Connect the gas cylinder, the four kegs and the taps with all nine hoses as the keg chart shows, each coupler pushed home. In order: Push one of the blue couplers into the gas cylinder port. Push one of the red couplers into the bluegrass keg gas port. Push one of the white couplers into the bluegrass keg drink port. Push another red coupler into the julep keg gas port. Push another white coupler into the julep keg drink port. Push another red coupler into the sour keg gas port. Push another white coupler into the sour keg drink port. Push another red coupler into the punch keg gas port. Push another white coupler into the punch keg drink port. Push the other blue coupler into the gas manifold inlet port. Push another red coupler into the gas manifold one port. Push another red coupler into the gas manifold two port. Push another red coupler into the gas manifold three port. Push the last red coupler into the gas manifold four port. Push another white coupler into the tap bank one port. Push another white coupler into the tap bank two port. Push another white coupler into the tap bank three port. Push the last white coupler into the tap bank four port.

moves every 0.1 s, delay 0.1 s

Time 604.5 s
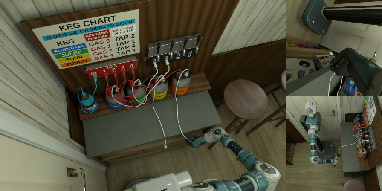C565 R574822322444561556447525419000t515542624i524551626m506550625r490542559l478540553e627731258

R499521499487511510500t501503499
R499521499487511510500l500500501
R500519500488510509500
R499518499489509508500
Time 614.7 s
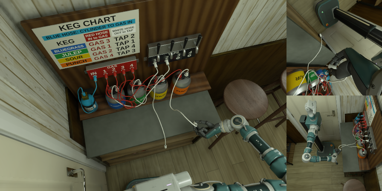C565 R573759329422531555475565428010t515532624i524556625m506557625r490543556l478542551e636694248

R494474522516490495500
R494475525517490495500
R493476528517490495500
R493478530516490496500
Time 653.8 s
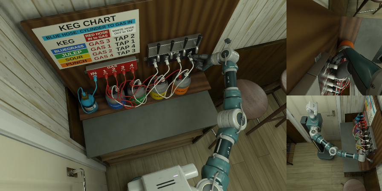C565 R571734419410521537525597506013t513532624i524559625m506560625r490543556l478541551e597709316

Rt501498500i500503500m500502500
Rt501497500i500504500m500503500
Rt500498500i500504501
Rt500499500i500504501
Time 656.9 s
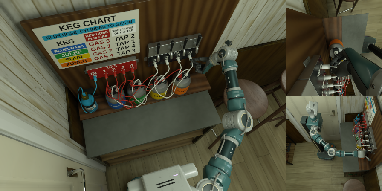C565 R572733411420539546531592476004t515534625i523554625m507551627r490540566l479539559e602707313

Rt501508498i500499500m500497498
Rt501515496i499496499m499496496r500500497l500500498
R499499498t501513497i499497499m499497497
Rl501500497
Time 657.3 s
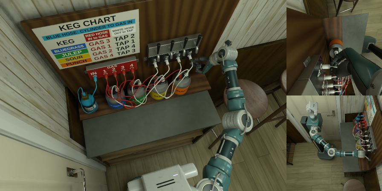C565 R572733411420539546531592476001t515537624i523553625m506552626r490540564l479540558e602707313

Rr500500497
Rl501500498
R499500498r500500497l500500498
Rr500500497l500500498
R499499500l500500498
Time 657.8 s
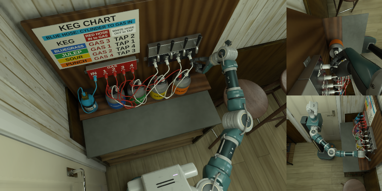C565 R572733411420539546531592476001t515537624i523554625m506552626r491540560l479540555e602707313

R499498502r499501497l500501498
R498498504i500497499l500501498
R497499507t502508498
R495499508r500502500
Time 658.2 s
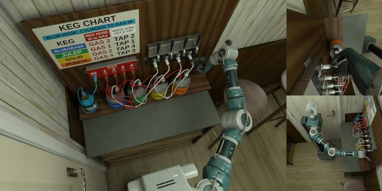C565 R573733412420539546531592476000t513538624i523554625m506552626r490541557l479541552e599706314

R493498509r500501502l500500501
R492498510l500500502
R492498511r500500502
R492498512r500500502l501499502
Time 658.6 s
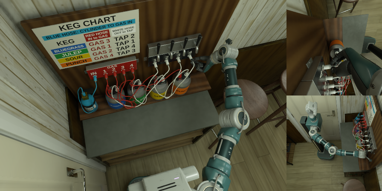C565 R573733413420540545531592475000t511540624i524555625m506553626r490542559l478541554e596704317

R491498512t505507498
R492499509t505508498m500493497
R493500506t505508497i499494498m500492496r500500499l500500499
R494500502t505509497i499493498m500491496l500501499
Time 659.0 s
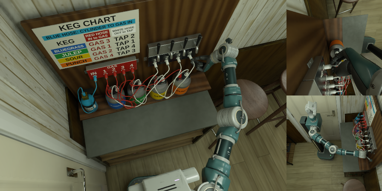C565 R573733413420540545532591475000t511541623i524556625m506554626r490542561l479540555e595704317

R494500500t505511497i498493498r500500498
Rt505512496i498492497m499490495l500501499
R493499501
Rt505515495i498492497m498489495r500501498l500500498
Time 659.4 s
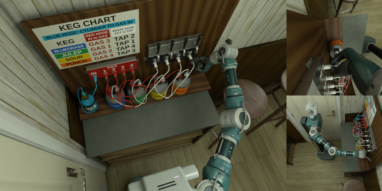C565 R573733413421540546532592475000t511540624i524555625m507553626r490542559l478541554e598705315

Rt505513495m499490495
Rt505507498i499495499m499493497r500501499
R495498502t505505499i499496499m500494497r500500501l501500501
Rt504504499i500498499m500496498
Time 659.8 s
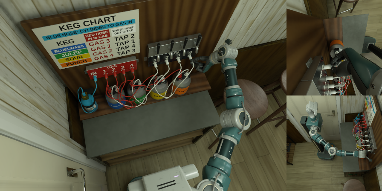C565 R573733413420540546532592475000t511540624i524555626m506553626r490542558l478541552e599705315

R495498501t504498500i500503500m500503499r500499502l500500503
Rt504491501i500508500m500510499r500497504l500499503
Rt504489501i500509500m500511499r500497505l500498506
Rt503489501i500508500m500510499
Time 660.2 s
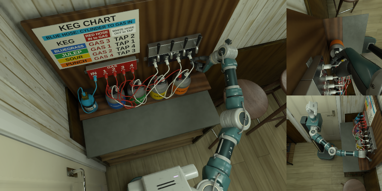C565 R572733413420539546531592476010t513535624i524560625m506559626r490540561l478540555e598705315

Rt502494500i500504500m500505500l501499503
Rt500499500i500501500m500501500r500500502
Ri500499500m500499500
Rr500501501
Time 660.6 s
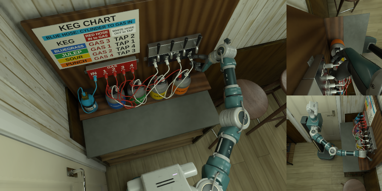C565 R572733414420539546531592476023t515528624i524565625m506565625r490539565l479539559e599705315

R499500497r500501501
R499500495
R499499491
R499498490
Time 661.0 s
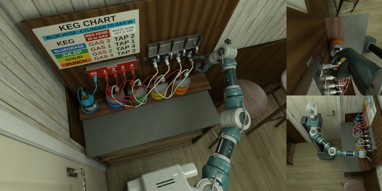C565 R572733413420539546531592476021t515529625i524565625m506565625r490540566l479539559e601706314

hold
hold
hold
hold
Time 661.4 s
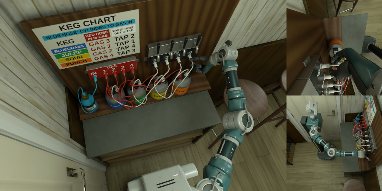C565 R572733411420539546531592476021t515529625i524565625m506565625r490540566l479539559e602707313

Rt500501500
R500500498t500505500i500495500m500495500
Rt500505500
R500501499t500505500i500495500m500495500
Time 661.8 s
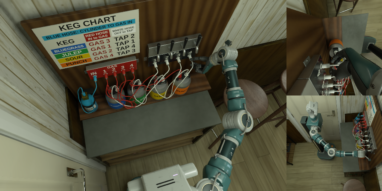C565 R572733411420539546531592476014t515532625i524561626m506561625r490540566l479539559e602707313

R500500499t500505500i500495500m500495500
R500500499t500505500i500495500m500495500
Rt500505500i500494500m500495500
Rt500501500i500494500m500495500
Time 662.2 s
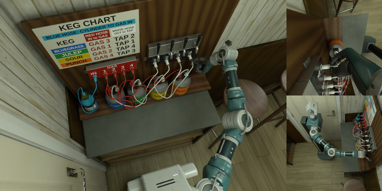C565 R572734411420539546531592476005t515536625i524555626m506556626r490540566l479539559e602707313

R498499499i500494500m500494500
R498499500t500500499i500494499m500494499
R497499502i499498499m500493499
R497499504t500504499i499498499m500497499
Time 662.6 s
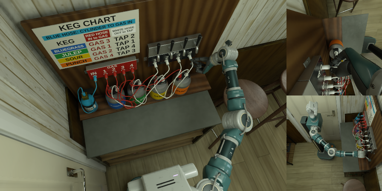C565 R573734412420539546531592476002t514534625i524550626m507552626r490540566l479539559e601706313

R496498507t501511497i498495498m499496497r500500499l500501499
R494498508r500501498l500501498
R493498509r500500497
R492498510r500500498l500500498
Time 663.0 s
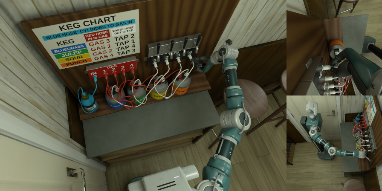C565 R573734413420540546531592475000t512537624i524551626m506552625r491540564l479540558e598705315

R491498511r499500498l500500498
R490498512
R491499510
R492498507
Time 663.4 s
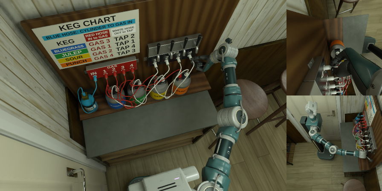C565 R573733414420540546532591475000t510538624i524552626m506553625r490540562l478540556e594703317

R493499504
R494500500
R494500497
R494500498
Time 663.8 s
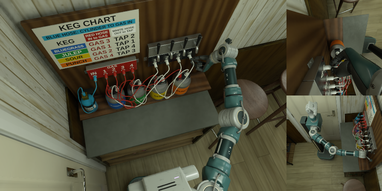C565 R573733414421540546532592475000t511537624i524551626m506553625r490540562l478540556e598705316

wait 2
Rm500495498
Rt504504499i499499499m500500499r500501501l501500501
R495499499t504495500i501510501m501508500r500500502l500500502
Rt503490500i501514500m500514500
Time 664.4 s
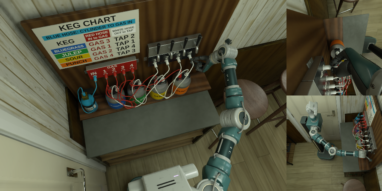C565 R572733414421539546531592476001t512537624i524552626m506554626r490541562l479540556e598705315

R497499499t503489500i500513499m500513499r500500502l500500502
Rt502490501i499510499m500508500r500500502
Rt501496500i499504499r500500502
Rt500499500i499501500l501500501
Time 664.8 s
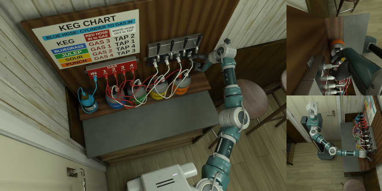C565 R571733414420539546531592476027t515526624i524567625m506567625r490540565l478540559e598705315

hold
Rt499501500
R500499497
R506496493
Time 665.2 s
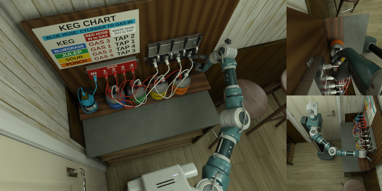C565 R572733413420539546531592476027t515526624i523567625m506568625r490540566l479540559e599705315

R513492487
R522486480
R529482474
R533480468
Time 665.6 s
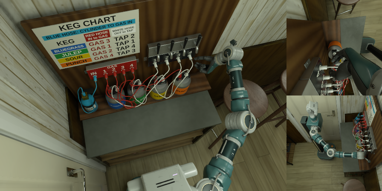C565 R581729407420539546531592476026t515526624i523567625m506568625r490540566l479540559e608705309

R532481464
R526485463
R519490465
R509495477
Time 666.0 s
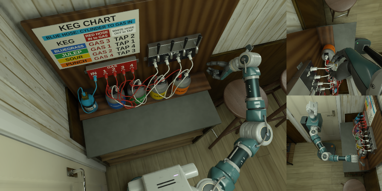C565 R592723392421539546531592476026t515526624i523567625m506568625r490540566l479540559e620705297

hold
hold
hold
hold
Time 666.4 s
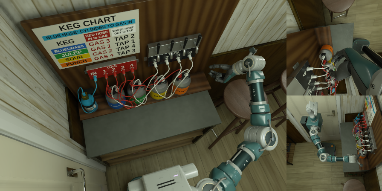C565 R592722391420539546531592476026t515526624i523567625m506568625r490540566l479540559e622705295

hold
R500499498
R500499498
hold
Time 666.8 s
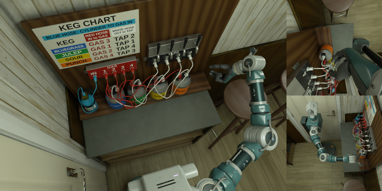C565 R593722390420539546531592476026t515526624i523567625m506568625r490540566l479540559e622705295

hold
R502499486t500494500i500506500m500506500
R506499473t500488500i500512500m500511500
R509499465t500484500i500516500m500516500
R508499465t500482500i500518500m500517500
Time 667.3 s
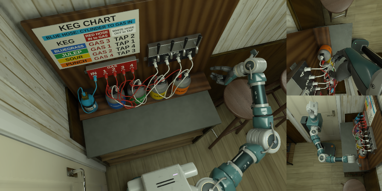C565 R595722382421539546532592476047t515516624i523578625m506578625r490540566l479540559e628706287

R507499467t500482500i500518500m500518500
R507500468t500481500i500518500m500518500
R507499468t501483499i500513500m500517500
R507499467
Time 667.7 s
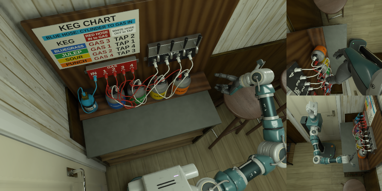C565 R598722371421539546532592476089t514495625i524599626m506598626r490540566l479540559e634705274

R507499467i500505499
R508500467
R508499467
R507499468
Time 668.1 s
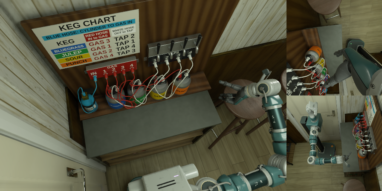C565 R601722357420539546532592476096t516488623i524605625m506606626r490540566l479540559e639701260

R506499470
R505499474
R503500483
hold
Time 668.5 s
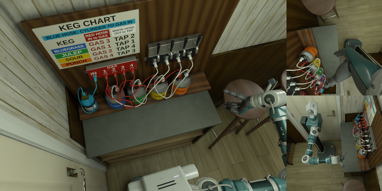C565 R604722346420539546532592476096t516488623i524605625m506606626r490540566l479540559e641696248

hold
R499499500
hold
hold
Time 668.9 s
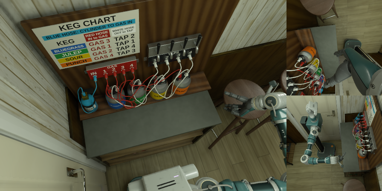C565 R604722346420539546532592476096t516488623i524605625m506606626r490540566l479540559e641696249

hold
hold
hold
hold
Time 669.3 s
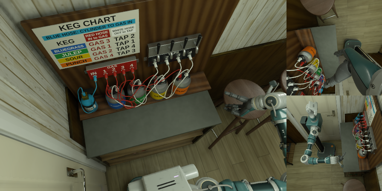C565 R604722346420539546532592476096t516488623i524605625m506606626r490540566l479540559e641696249

R498499499
hold
hold
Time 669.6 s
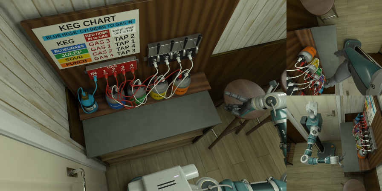C565 R604722346420539546532592476096t516488623i524605625m506606626r490540566l479540559e641696249

R499499499
hold
hold
hold
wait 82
done
